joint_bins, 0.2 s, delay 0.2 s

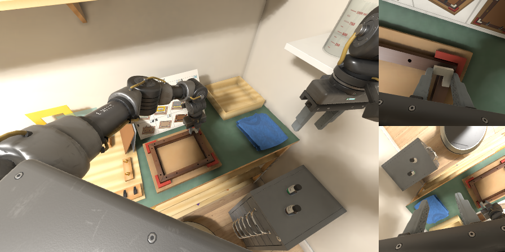R joints 132 24 -114 117 -68 32 157, 450 -170 462, 0 0 -100, -42 91 0, 50. L joints 71 9 -101 46 -66 -7 -6, 620 179 62, 5 3 -100, 72 -70 1, 34. Torso joints 838. Base. Head 20 52. Camera 121 25 767, 58 21 -79, 34 -94 0

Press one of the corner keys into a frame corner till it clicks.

128 128 128 127 128 128 127 117 127 126 127 123 130 130 125 0 128 128 128 128 128 128
